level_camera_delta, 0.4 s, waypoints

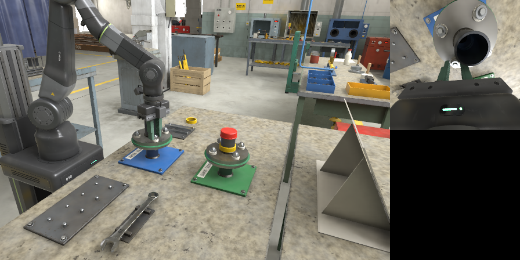R -135 399 860, 0 100 0, 62 0 78, 25. Base. Camera 523, 1 40 92, 100 -3 0

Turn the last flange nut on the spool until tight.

R500500500500507500475 B500500500
